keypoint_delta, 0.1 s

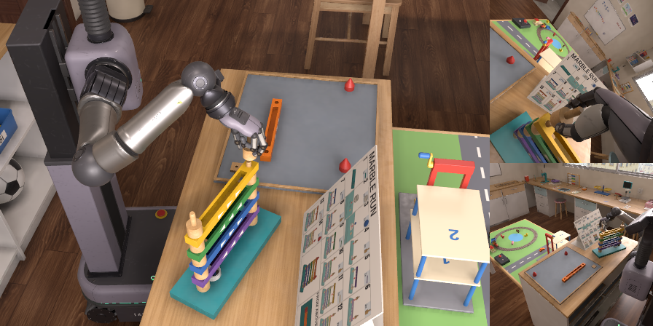R -20 859 897, 1 100 1, 94 0 -35, 24, tips 14 21 105, 19 59 107, 4 56 105, -9 34 56. Base. Camera 1961, -2 71 70, 100 3 0

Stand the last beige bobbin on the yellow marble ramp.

R496510499516500498489499508t501518495i499491498m500493497 B500500500
